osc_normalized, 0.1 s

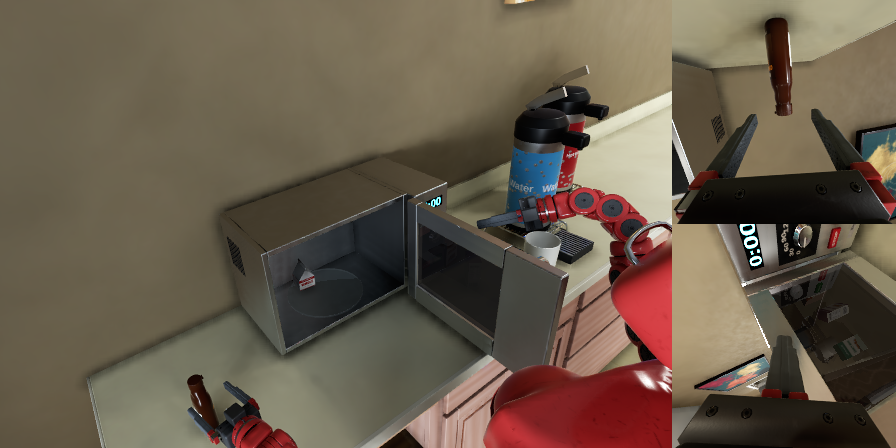R 686 107 312, 23 92 -32, -46 -19 -87, 0. L 346 779 113, 68 72 -14, -73 69 1, 80. Camera -284 429 898, 87 5 -50, 1 -100 -9

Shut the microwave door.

[0.000, 0.000, 0.000, 0.000, 0.000, 0.000, 1.00, -0.031, -0.037, 0.019, 0.004, 0.005, -0.003, -0.99]
